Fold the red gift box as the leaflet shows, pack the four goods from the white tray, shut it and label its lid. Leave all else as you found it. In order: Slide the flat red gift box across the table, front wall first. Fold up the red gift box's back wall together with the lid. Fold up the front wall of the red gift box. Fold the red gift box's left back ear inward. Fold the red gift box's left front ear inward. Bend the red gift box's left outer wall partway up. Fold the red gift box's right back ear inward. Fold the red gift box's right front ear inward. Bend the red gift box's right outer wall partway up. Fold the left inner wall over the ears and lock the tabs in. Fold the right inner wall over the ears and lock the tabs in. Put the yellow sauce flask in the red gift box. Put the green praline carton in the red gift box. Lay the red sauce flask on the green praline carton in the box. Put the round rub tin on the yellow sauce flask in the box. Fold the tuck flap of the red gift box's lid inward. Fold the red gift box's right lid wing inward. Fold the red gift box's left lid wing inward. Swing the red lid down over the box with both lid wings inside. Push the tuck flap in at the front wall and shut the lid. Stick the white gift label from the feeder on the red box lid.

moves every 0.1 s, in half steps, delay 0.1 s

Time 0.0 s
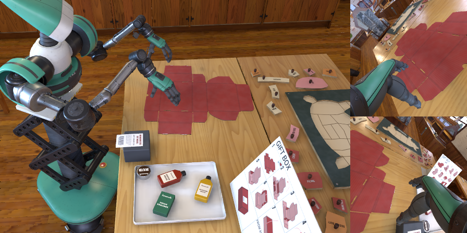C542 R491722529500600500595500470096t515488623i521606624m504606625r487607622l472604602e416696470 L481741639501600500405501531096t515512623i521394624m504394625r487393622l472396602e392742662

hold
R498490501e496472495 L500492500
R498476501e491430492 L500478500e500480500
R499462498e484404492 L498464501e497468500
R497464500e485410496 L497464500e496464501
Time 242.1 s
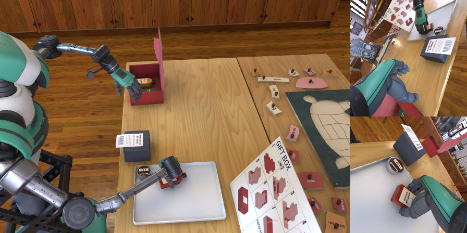C542 R495767455516599506469499595051t516510625i521575626m504577626r488578622l473572609e428721386 L449728540509599515414500552070t515496625i521411625m504411626r488410621l473408608e356695591

R502502499t500510499i500496499m500497499r500499500l500501500
Rt500513499i500493499m500497499
Rt500511499m500497499
Rt500511499i500491499m500495499r500499500l500499500
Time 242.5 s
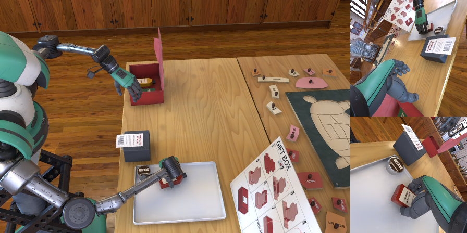C542 R495767455516599506469499595048t516513624i521575625m504576625r488577622l473572609e429721387 L449728540509599515414500552070t515496625i521411625m504411626r488410621l473408608e356695591

Rt500511499
Rl500499500
R500498500i500492499r500498500e502494493
R500476500e503488490
R500448497499502498500e505482486
R494416492500508497500
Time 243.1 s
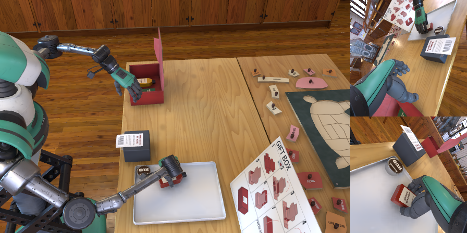C542 R495765455516599505469500595047t516512624i521575625m504576625r488577622l473571609e429720386 L450728540509599515414500552070t515496625i521411625m504411626r488410621l473408608e356696591

R483402480500516500500
R463410460500526500500
R446430441500534500500 L499500496
R434452425500538500500 L505504476500504500500
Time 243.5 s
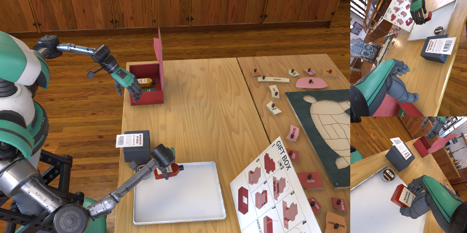C542 R489745447518598502486500599047t516512624i521575625m504576625r488576622l473571609e424715371 L450728540509599515414500552070t515496625i521411625m504411626r488410621l473408608e356696591

R430464420501540502500 L513508453500506500500
R429478421501538502500 L519514426500510500500
R431486424501534502500 L525518404500514500500
R441494434500530500500 L529518391502516499500
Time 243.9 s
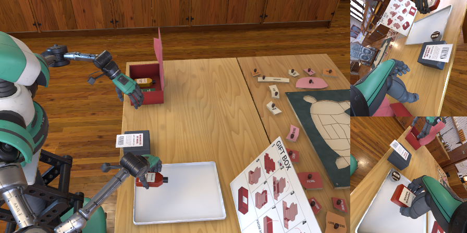C542 R476740433518598498511500599047t516512624i521575625m504576625r488576622l473571609e411711355 L452731528509599514417500556070t515496625i521411625m504411626r488410621l473408608e364706588

R451496444500524500500 L528518390500516497500
R455496449498522501500 L527520392499516498500
R458496454500520503500 L527522392499516498500
R474498472501514502500 L527522392500516500500
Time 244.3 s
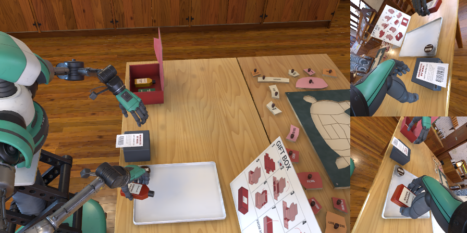C542 R464739420517598495530500595047t516512624i521575625m504576625r488576622l473571609e391687340 L459736502511599513426500567070t515496625i521411625m504411626r488410621l473408608e387721572

R492498489 L527524392500516500500
L528528394499518498500
R502500499 L528532397499516498500
L524534405499514498500
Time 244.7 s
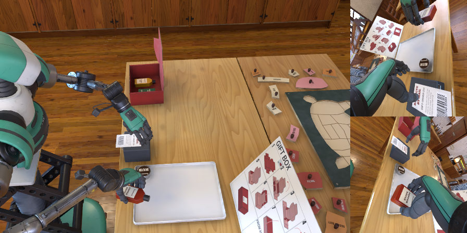C542 R463739418516599495533500594047t516512624i521575625m504575625r488576622l473571609e390683339 L464741483512599512433499574070t515496625i521411625m504411626r488410621l473408608e397724561

L520536413499514498500
L518534424499514498500
L518530437499510498500
L511520464497506500500
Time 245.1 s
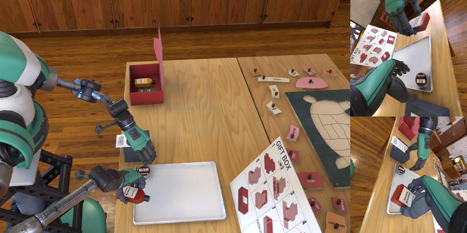C542 R463739418516599495533500594047t516512624i521575625m504575625r488576622l473571609e390683339 L469748465514598511441499581070t515496625i521411625m504411626r488410621l473408608e405727547

hold
hold
hold
L498538501
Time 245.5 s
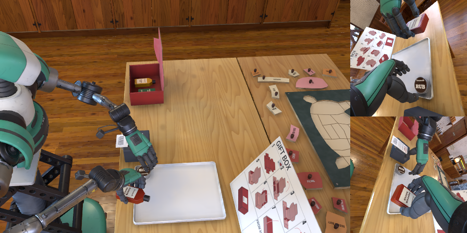C542 R463739418516599495533500594047t516512624i521575625m504575625r488576622l473571609e390683339 L470750462514599510442500582070t515496625i521411625m504411626r488410621l473408608e406728544

L498574501
L498582504
L500564503
L498542501
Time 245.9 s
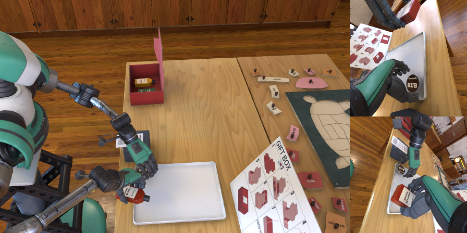C542 R463739418516599495533500594047t516512624i521575625m504575625r488576622l473571609e390683339 L469765462514599510442500582070t515496625i521411625m504411626r488410621l473408608e401732544

L499524498
L500512500
hold
hold
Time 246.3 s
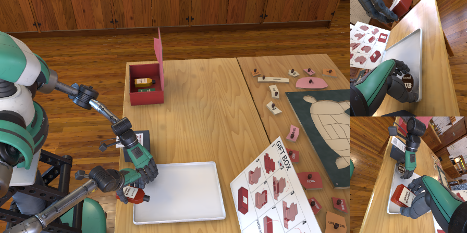C542 R463739418516599495533500594047t516512624i521575625m504575625r488576622l473571609e390683339 L469768462514599510442500582069t515495625i521411625m504411626r488410621l473408608e400733544

L498498501
Lt500499500i500502500m500503500r500503500l500505501
Lt500497500i500505500m500505500r500505500l500507501
Lt500496500r500505500l500507501
Li500505500m500505500r500505500l500505500
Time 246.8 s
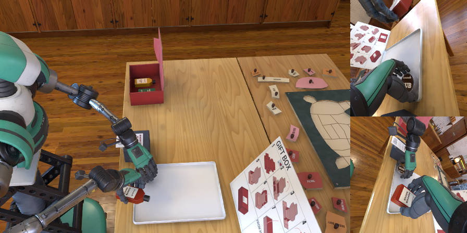C542 R463739418516599495533500594047t516512624i521575625m504575625r488576622l473571609e390683339 L469768462514599510442500582063t515493625i521415625m504415626r488415621l473415609e400733544

Lt500497500i500505500m500505500r500505500l500504500
Lt500497500i500505500m500505500r500505500l500504500
Lt500497500i500505500m500506500r500505500l500504500
Lt500496500i500505500m500506500r500505500l500504500
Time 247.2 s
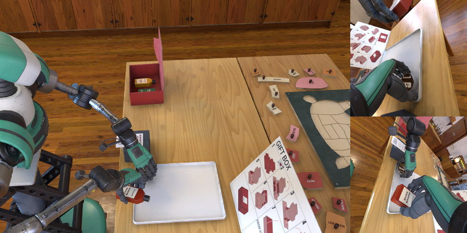C542 R463739418516599495533500594047t516512624i521575625m504575625r488576622l473571609e390683339 L469768462514599510442500582054t516490625i521421625m504421626r488421621l473421609e400733544

Lt499501500i500505500m500501500r500505500l500504500
Li500505500r500505500l500504500
Lt500497500i500501500m500502499r500505500l500503500
Lt501490499i500501499m500504499
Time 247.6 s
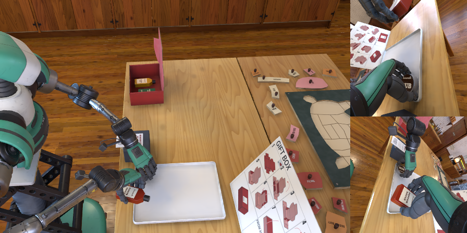C542 R463739418516599495533500594047t516512624i521575625m504575625r488576622l473571609e390683339 L469768462514599510442500582053t515492625i521425626m504422626r488427621l473426609e400733544

Lt501486499i500503499m500504499
Lt501487499i500505499m500504499
Lt500487499i500507499m500506499r500502500l500502500
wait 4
L500498500
hold
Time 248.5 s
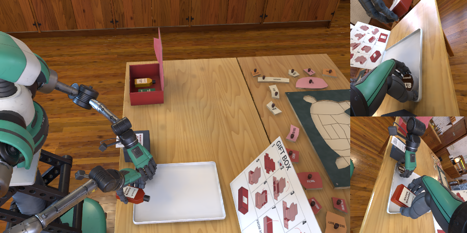C542 R463739418516599495533500594047t516512624i521575625m504575625r488576622l473571609e390683339 L469768462514599510442500582050t516489625i521425625m504423626r488429622l473428609e400733544

hold
hold
L500474500
L500446500
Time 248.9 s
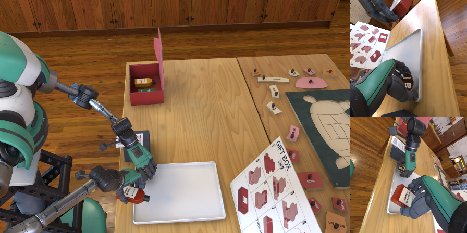C542 R463739418516599495533500594047t516512624i521575625m504575625r488576622l473571609e390683339 L469768462514599510442500582050t516489625i521425625m504423626r488429622l473428609e400733544

L498416507500508500500
L492402519500520500500
L481406544500528500500
L470422570500534500500
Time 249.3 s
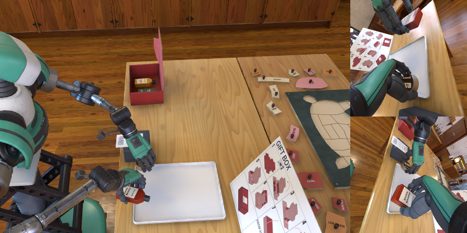C542 R463739418516599495533500594047t516512624i521575625m504575625r488576622l473571609e390683339 L469753464515599509448500585050t516489625i521425625m504423626r488429622l473428609e404728546

L463446590500536500500
L459464598501536502500
L457482597501534502500
L463492585501532502500
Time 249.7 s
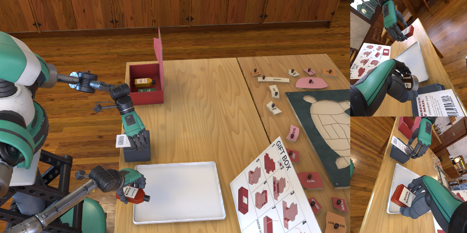C542 R463739418516599495533500594047t516512624i521575625m504575625r488576622l473571609e390683339 L461739483517598504473501596050t516489625i521425625m504423626r488429622l473428609e396722564

L477498552501520502500t499487499r500503499
hold
L500500503
hold
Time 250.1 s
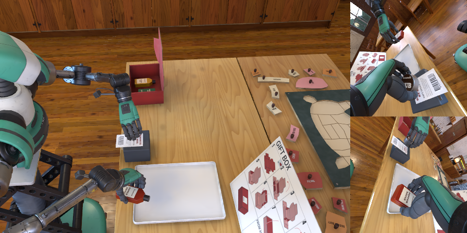C542 R463739418516599495533500594047t516512624i521575625m504575625r488576622l473571609e390683339 L457739492518598503485500599050t516489625i521425625m504423626r487429621l473428609e392720569

hold
R498498501 L498500501 B500503500
B500509500
Rt500512499i499492499m501496500r500498499 B500516499
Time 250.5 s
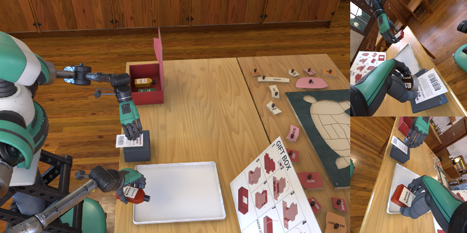C542 R463739419516599495533499594047t516512624i521575625m504575625r488576622l473571609e389683340 L457739492517598503484500599050t516489625i521425625m504423626r487429621l473428609e392720570

B500523499
B500530499
B499536498
B499541498
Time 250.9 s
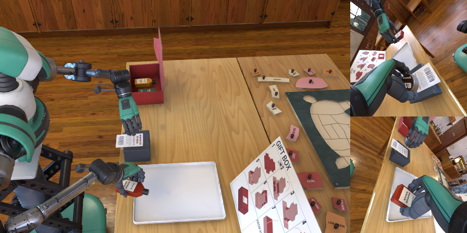C542 R461739427516599495533499594047t516512625i521574626m504575626r488576621l473571609e388683348 L456739500517598503485500599050t516489625i521425625m504423626r487429621l473428609e391720578

B500546498
B500551498
B500555497
B500559498
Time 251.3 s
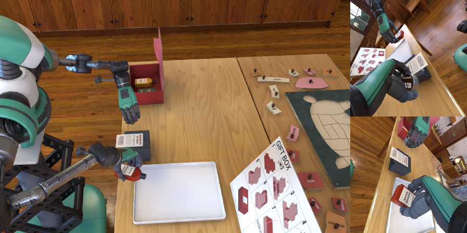C542 R457739448516599495534499594047t516512625i521574626m504575626r488576621l473571609e383683372 L452739521517598503485500599050t516489625i521425625m504423626r487429621l473428609e388720602

B500562498
B499564497
Lt498487499i499505500m501505499 B499565497
B499567497
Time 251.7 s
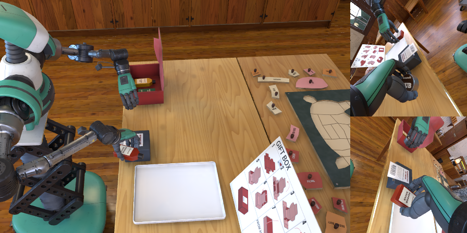C542 R453739473516599495534500594047t516512625i521574626m504575626r488576621l473571609e378683399 L448739547517598503486500599050t516489625i521425625m504423626r487429621l473428609e384720628

B500567497
B500566497
B500565497
B499563497
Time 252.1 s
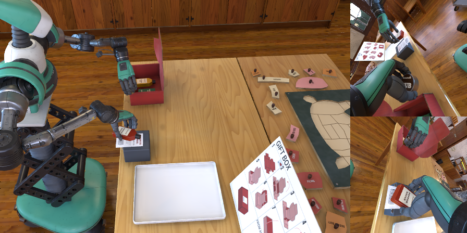C542 R449739497516599494535500594047t516512625i521574626m504575626r488576621l473571609e374683419 L445739571517598502487500599050t515489625i520425626m504423626r487429621l473428609e382720649

B500561497
B500557498
B500553498
B499549498
